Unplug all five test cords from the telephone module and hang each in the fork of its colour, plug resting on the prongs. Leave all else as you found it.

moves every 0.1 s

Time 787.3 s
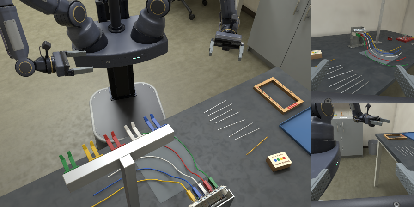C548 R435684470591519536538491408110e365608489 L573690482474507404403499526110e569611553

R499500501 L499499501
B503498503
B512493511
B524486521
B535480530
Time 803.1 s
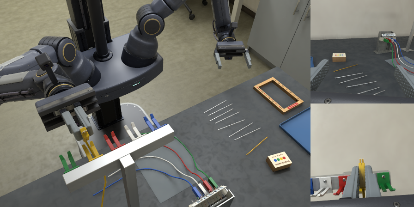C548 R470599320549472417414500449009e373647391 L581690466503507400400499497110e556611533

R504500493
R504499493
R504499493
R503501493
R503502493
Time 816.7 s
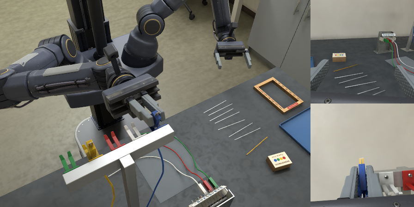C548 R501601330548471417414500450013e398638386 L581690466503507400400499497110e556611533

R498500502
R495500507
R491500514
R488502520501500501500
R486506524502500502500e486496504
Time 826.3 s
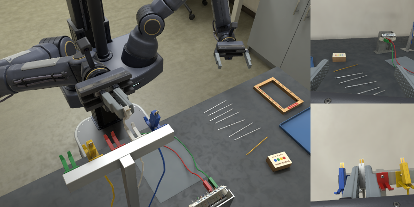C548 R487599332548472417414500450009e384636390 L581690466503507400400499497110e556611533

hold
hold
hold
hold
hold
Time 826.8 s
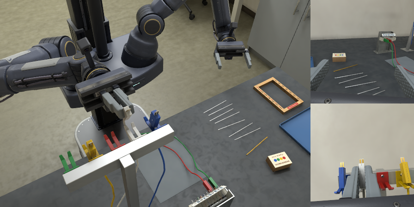C548 R487599332548472417414500450009e384636390 L581690466503507400400499497110e556611533

R501499498
R503499495
R504499493
R504499493
R503499492
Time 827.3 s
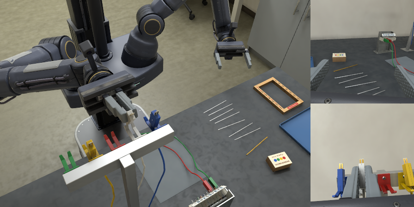C548 R489599329548471417414500450009e386637389 L581690466503507400400499497110e556611533

R503500492
R504501493
R504502494
R503503494
R501504495
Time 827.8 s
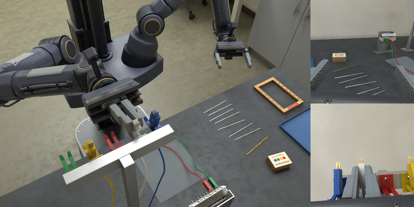C548 R492600325548472417414500450009e389638387 L581690466503507400400499497110e556611533

R500503498
hold
hold
hold
hold
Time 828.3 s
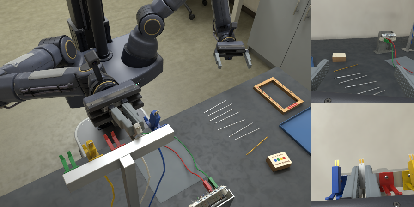C548 R492601324548472417414500450009e390639387 L581690466503507400400499497110e556611533

hold
R499499501500500500510
R499499501500500500504
hold
hold
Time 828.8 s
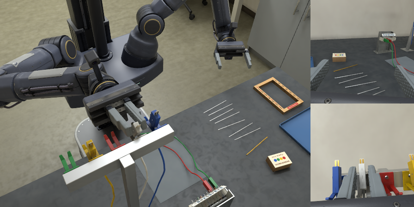C548 R492601325548472417414500450018e390639387 L581690466503507400400499497110e556611533

hold
hold
hold
hold
hold
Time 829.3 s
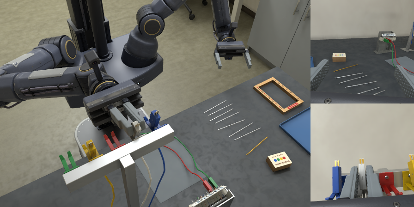C548 R492601324548472417414500450013e390639387 L581690466503507400400499497110e556611533

hold
R495500507
R491501513
R488502519
R487505524502500501500
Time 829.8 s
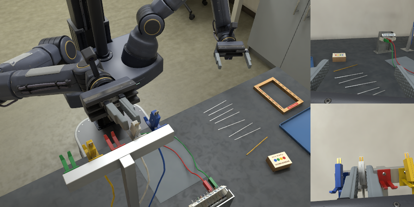C548 R489602329548472417414500450013e386638388 L581690466503507400400499497110e556611533

R490513531505500502500
R496522536508500504500
R506533535510500506500
R514540531511500507500
R520544527513500507500
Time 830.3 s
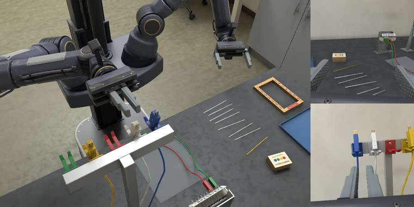C548 R490616347550488414414500449013e383634391 L581690466503507400400499497110e556611533

R523545523514500508500e526502491
R526547520514500508500
R527547517514500508500
R528548514515500509500
R527548512515500509500
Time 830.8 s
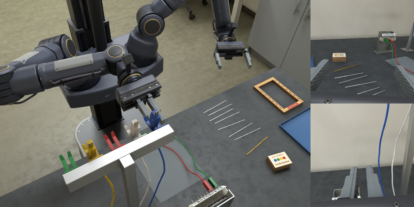C548 R504642356549519415414500450013e400636387 L581690466503507400400499497110e556611533

R527548510515500508500
R528547507514500508500e536518493
R528547504514500508500e535521494
R528548502514500508500e535520497
R527548500514499508500e533520499
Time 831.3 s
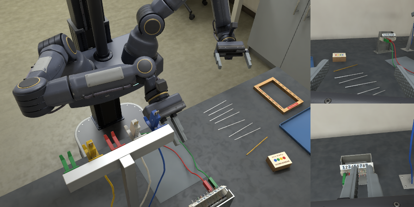C548 R520668359544548424413500450013e419645384 L581690466503507400400499497110e556611533

R526547497513499507500e531522500
R525546493512500506500e529524501
R524546489511500506500e530523503
R521540486507500504500e523523503
R517533485504500502500
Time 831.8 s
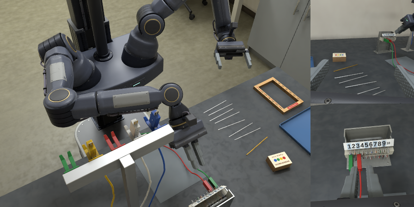C548 R534693355537567436414500450013e435657385 L581690466503507400400499497110e556611533

R511524486502500501500
R506514489
R502506494
hold
hold
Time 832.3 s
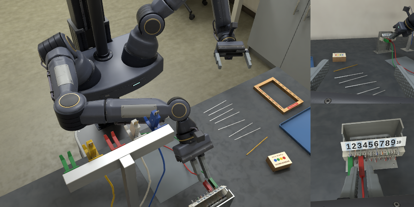C548 R538702350536569437414500450013e439661386 L581690466503507400400499497110e556611533

hold
hold
hold
R499498500
hold
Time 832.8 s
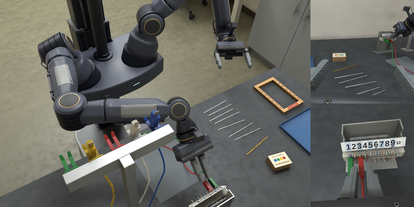C548 R538701350536569437414500450013e439661386 L581690466503507400400499497110e556611533

hold
R498499500
hold
hold
R500501499
